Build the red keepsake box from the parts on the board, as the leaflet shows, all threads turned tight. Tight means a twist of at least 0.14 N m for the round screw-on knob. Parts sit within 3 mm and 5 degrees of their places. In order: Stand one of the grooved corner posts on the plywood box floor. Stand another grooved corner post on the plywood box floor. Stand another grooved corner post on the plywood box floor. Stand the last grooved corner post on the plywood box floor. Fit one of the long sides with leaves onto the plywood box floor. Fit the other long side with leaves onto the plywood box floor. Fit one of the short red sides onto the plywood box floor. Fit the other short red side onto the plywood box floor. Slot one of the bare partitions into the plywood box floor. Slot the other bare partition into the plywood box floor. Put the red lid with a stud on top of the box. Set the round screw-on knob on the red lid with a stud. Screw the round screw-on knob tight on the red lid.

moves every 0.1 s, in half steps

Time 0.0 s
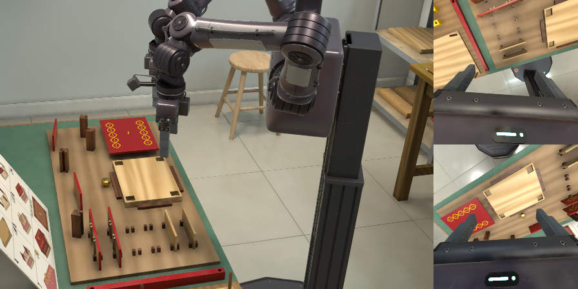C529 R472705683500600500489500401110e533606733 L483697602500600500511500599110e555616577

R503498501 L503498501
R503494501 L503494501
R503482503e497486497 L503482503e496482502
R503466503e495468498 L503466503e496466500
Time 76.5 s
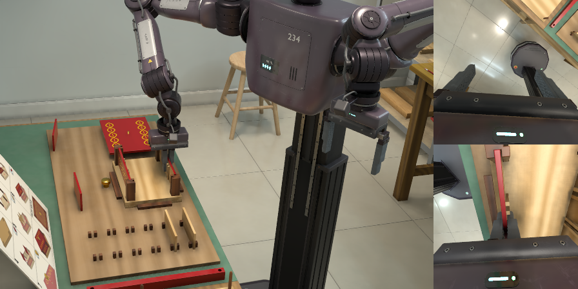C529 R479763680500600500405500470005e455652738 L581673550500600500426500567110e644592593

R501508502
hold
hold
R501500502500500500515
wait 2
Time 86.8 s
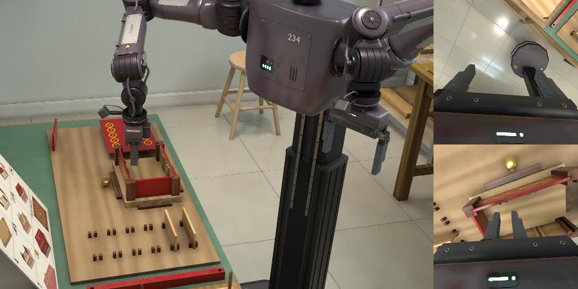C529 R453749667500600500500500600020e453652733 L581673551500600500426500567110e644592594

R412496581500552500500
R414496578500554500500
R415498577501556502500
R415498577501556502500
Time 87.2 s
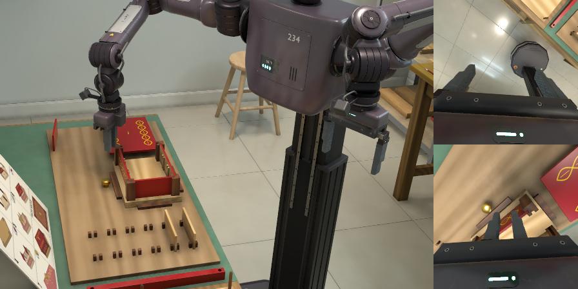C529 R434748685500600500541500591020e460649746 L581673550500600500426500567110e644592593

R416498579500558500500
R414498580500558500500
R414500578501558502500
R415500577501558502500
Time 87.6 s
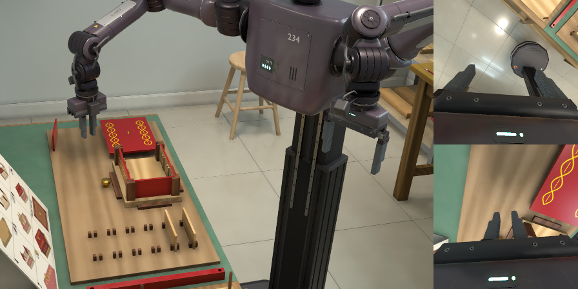C529 R414749702500600500577500564020e462648749 L581673551500600500426500567110e644592593

R415500577500554500500
R415500577500552500500
R416502579501550502500e475506467
R416502579501544502500e467508453
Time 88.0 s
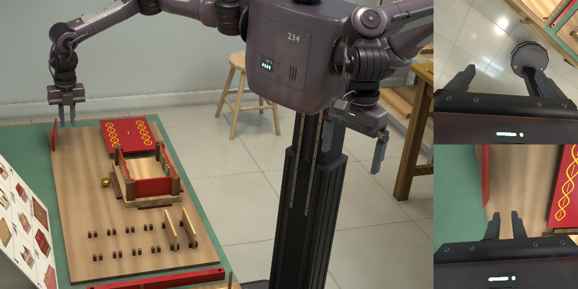C529 R395749720501600499596500529020e459649745 L581672551500600500426500567110e644591593

R425504569501536502500
R439510556503526501500
R467518534503514501500
R488520514501506502500
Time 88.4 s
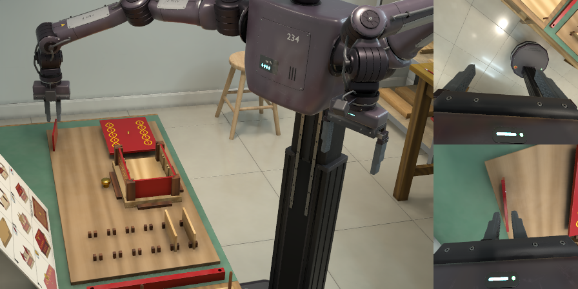C529 R383753730501600500599499513020e452654732 L581673550500600500426500567110e644592593

R500514504
R503506503
hold
hold
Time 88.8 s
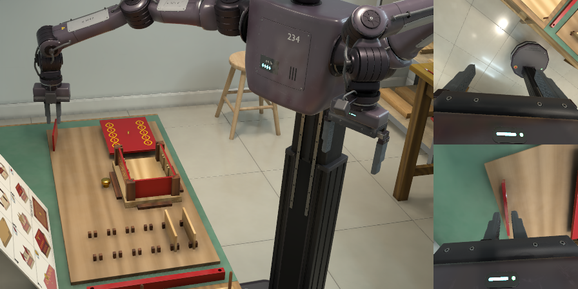C529 R383755730500600500599500512020e452655731 L581673551500600500426500567110e644592594

hold
R504498498
hold
R504500500
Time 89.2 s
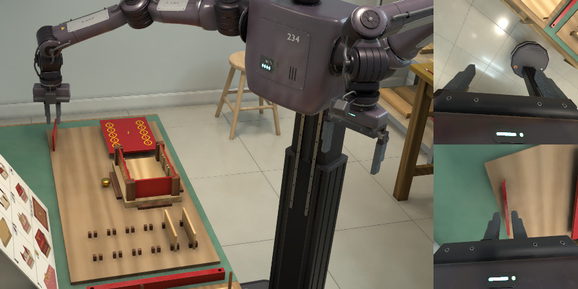C529 R383755730500600500599500512020e452655731 L581673551500600500426500567110e644592593

R504508500
R504522500
R504538500
R504544500
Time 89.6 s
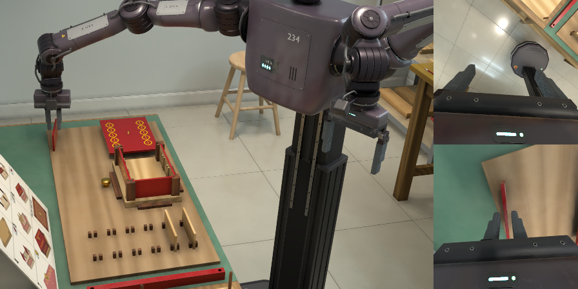C529 R383762730500600500599500512020e452658728 L581673551500600500426500567110e644592593

R504544498
R503534501
R503520501
R503508501
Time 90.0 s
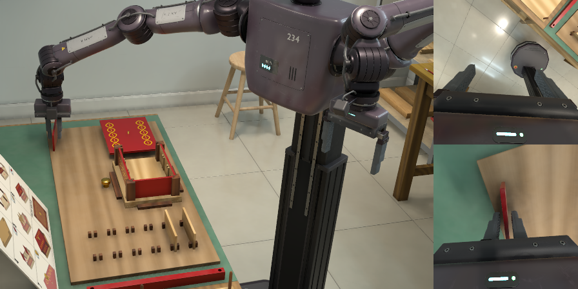C529 R383769730500600500599500512020e451665723 L581673551500600500426500567110e644592593

hold
R504498500
R504498500500498500480
hold
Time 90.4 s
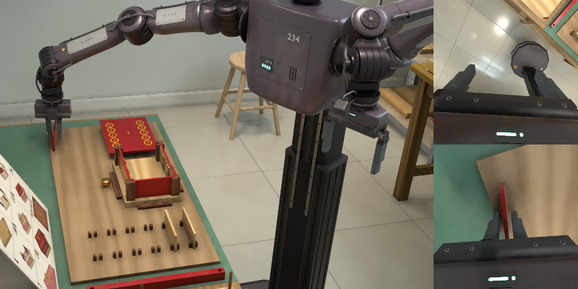C529 R383769730500600500599500513020e451665722 L581673551500600500426500567110e644592593

R504496498
R504496498
hold
hold
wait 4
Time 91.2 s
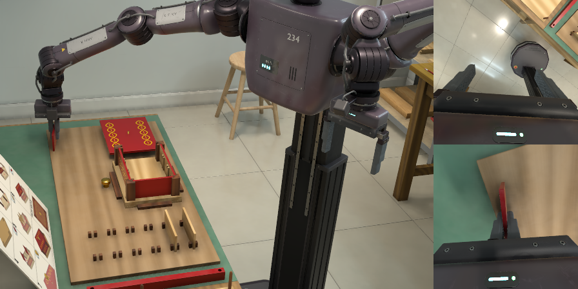C529 R383769730500600500599500513005e451665722 L581673551500600500426500567110e644592593

R506496498
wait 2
R504496500
hold
R504494500
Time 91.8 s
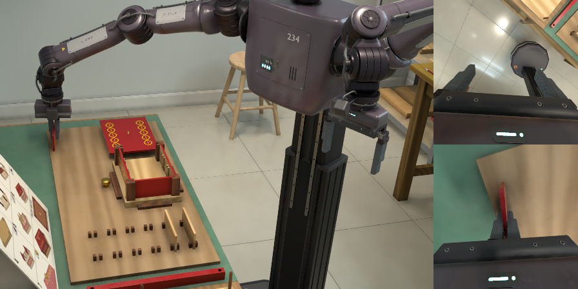C529 R383769730500600500599500513005e451665723 L581673551500600500426500567110e644592593

R504482500501498502500
R508464499501492502500
R522440495500476500500
R540422487499462498500
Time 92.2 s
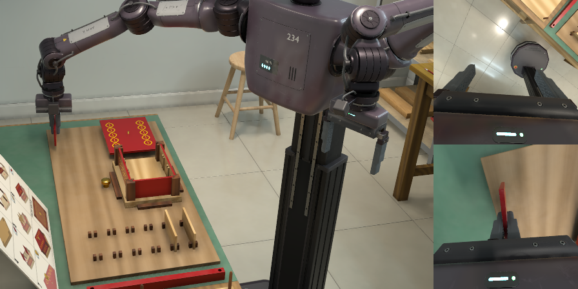C529 R384763729500600500598500518005e453657732 L581673551500600500426500567110e644592594

R563426475499452498500
R581442466500444500500
R594458460500436500500
R602470454499430498500
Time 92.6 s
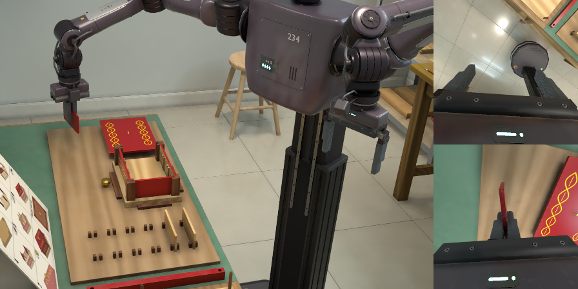C529 R401748723499600501580500560005e463648751 L581673551500600500426500567110e644592593

R604480454499428498500
R605486456499426498500
R607490455499426498500
R609492454499428498500
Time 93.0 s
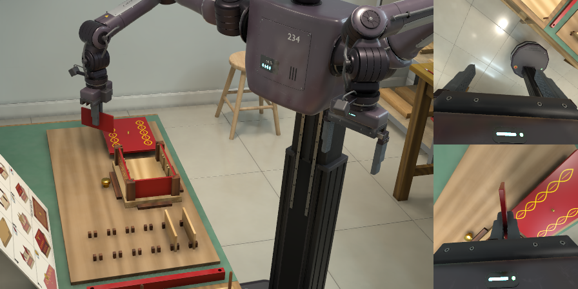C529 R424745713499600500535500594005e472644760 L581673551500600500426500567110e644592593

R609496454499432498500
R609498454499434498500
R600500460500444500500
R585502466500458500500
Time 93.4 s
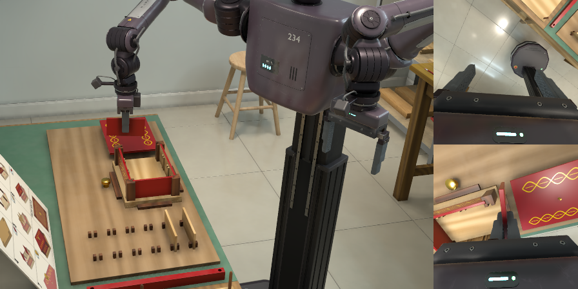C529 R447744703499600500486500599005e476642763 L581673550500600500426500567110e644592593

R561506474499472498500
R537510484499484498500
R521508493500492500500
R508504499
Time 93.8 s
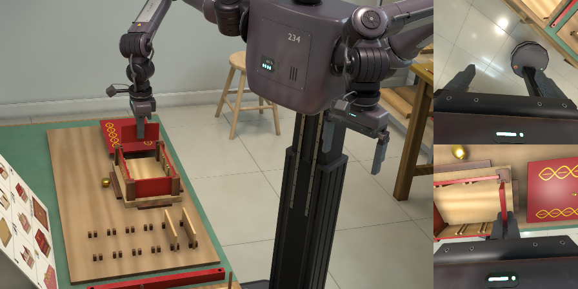C529 R456746699499600500471500596005e474642762 L581673550500600500426500567110e644592593

R503502501
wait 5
R501500502
hold
R501500502
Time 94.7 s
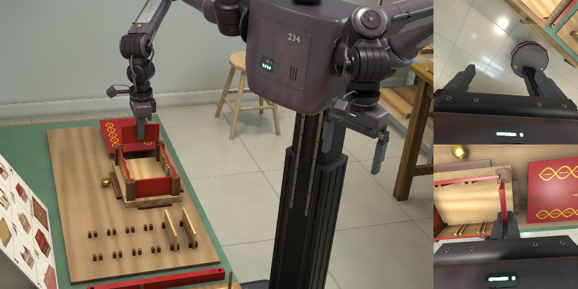C529 R456747699499600500471500596005e474642761 L581673550500600500426500567110e644592593

hold
hold
R500504500
R498508501499498498500
R498512501
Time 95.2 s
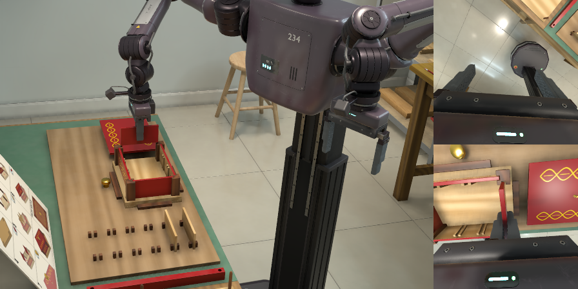C529 R456748699500600500470500596005e474643761 L581673550500600500426500567110e644592593

R501516502
R503522501
R503530501
R503536501
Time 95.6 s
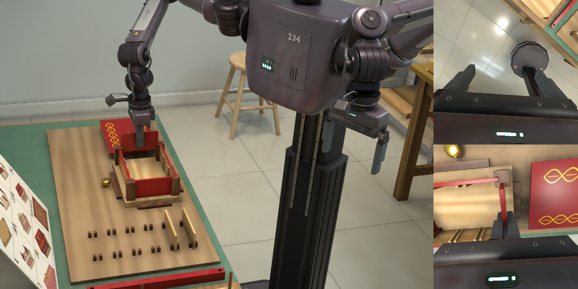C529 R456754699501600500470500595005e471644759 L581673550500600500426500567110e644592593

R503538501
R500536500
R500532500
R503524501
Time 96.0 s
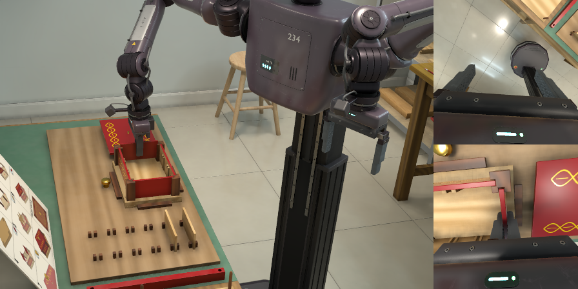C529 R456762699500600500470500596005e468646756 L581673550500600500426500567110e644592593

R503514501
R502506499
R502502499
hold
R503500501500500500500
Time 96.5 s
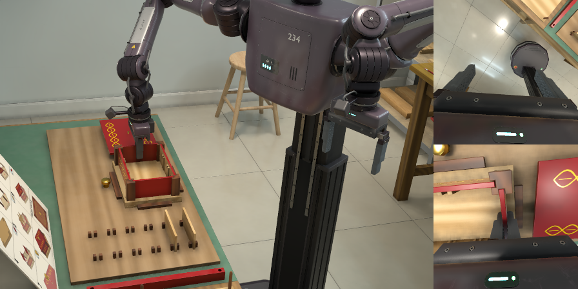C529 R456764699500600500471500596005e467646755 L581673551500600500426500567110e644592593

hold
hold
R503500501500500500515
hold
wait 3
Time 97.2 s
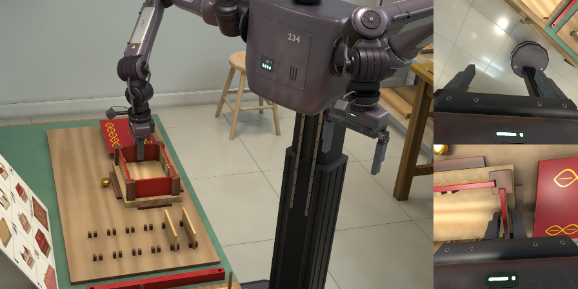C529 R456764699500600500471500596020e467646755 L581673550500600500426500567110e644592593

hold
hold
hold
R502482499
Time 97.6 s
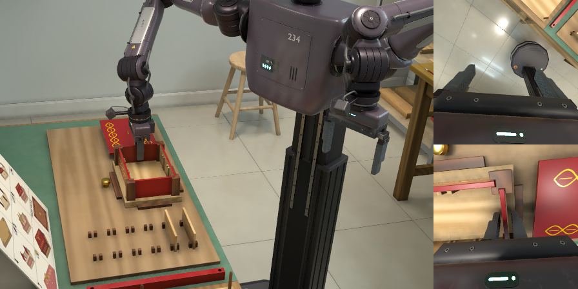C529 R456764699500600500471500596020e467646755 L581673550500600500426500567110e644592593

R502462499
R505436491500504500500
R515418479500512500500e516494517
R532434443500526500500e485512485
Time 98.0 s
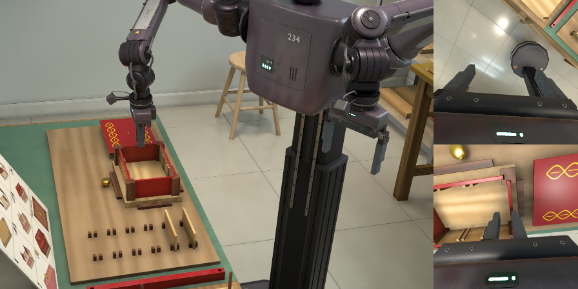C529 R458749695500600500478500597020e471644759 L581673551500600500426500567110e644592593

R549464405500540500500
R555484388502550499500
R556492387502556499500e423536389
R557494389500562500500e434532376
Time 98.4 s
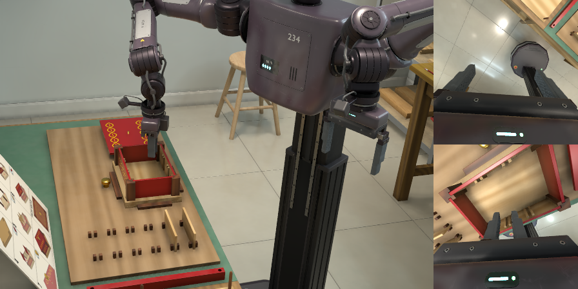C529 R469746670500600500516500599020e457651741 L581673550500600500426500567110e643591593

R558496391500564500500e446528367
R561498392500566500500e456510351
R560500390498568501500e470486343
R555502390498566501500e487470342
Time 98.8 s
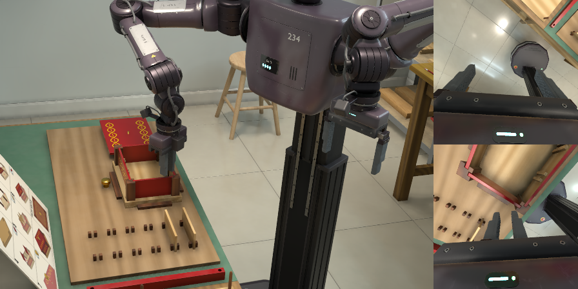C529 R482746645500600500562500578020e447653709 L581673550500600500426500567110e644591593

R553506390500564500500e506484350
R556510391500560500500e524510362
R558516395500556500500e535510372
R549524410500546500500e538508395
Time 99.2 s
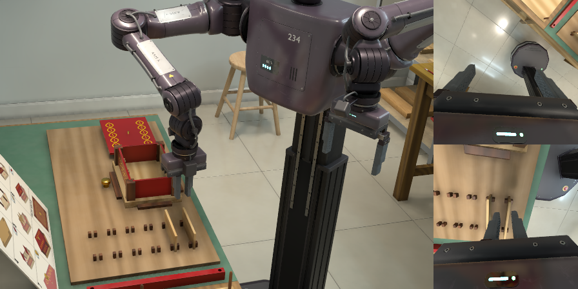C529 R492749624500600501588500548020e451652677 L581673550500600500426500567110e644591593

R538530430497534499500e537520423
R524532459497522499500
R510528483498512501500
R503518497498506501500
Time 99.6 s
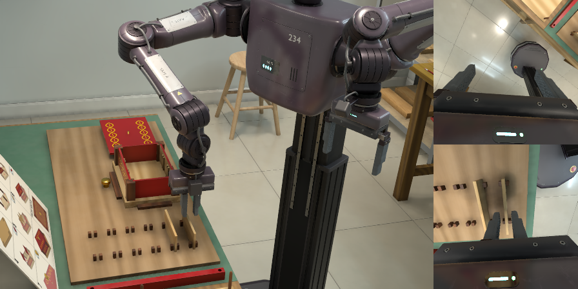C529 R498756612500600500595500530020e457656666 L582673550500600500426500567110e644592594

R501508502
hold
hold
hold
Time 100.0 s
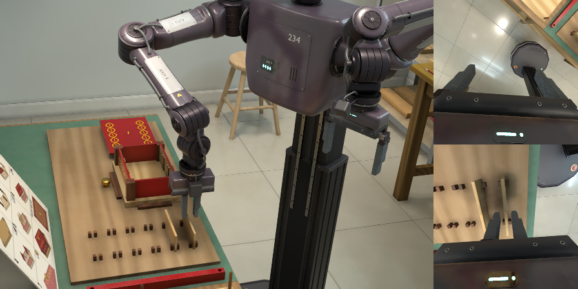C529 R498757612500600500596500530020e457657666 L582673550500600500426500567110e644592594

hold
hold
R498498505
hold
hold
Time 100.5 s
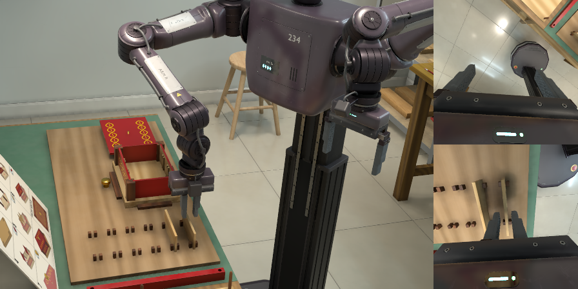C529 R498756613500600500595500530020e457657666 L581673550500600500426500567110e644592594

hold
R501508502500502500500
R499518503
R499532503
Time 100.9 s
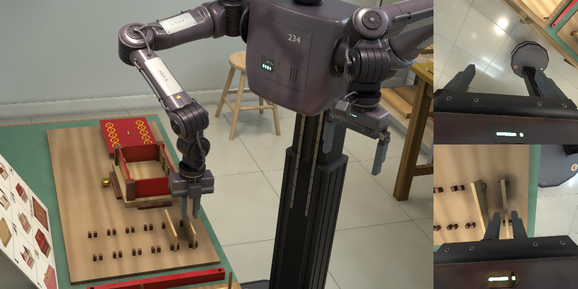C529 R498759613500600500596500529020e457658666 L582673550500600500426500567110e644592594

R499544503
R500546504
R502540504
R501528502
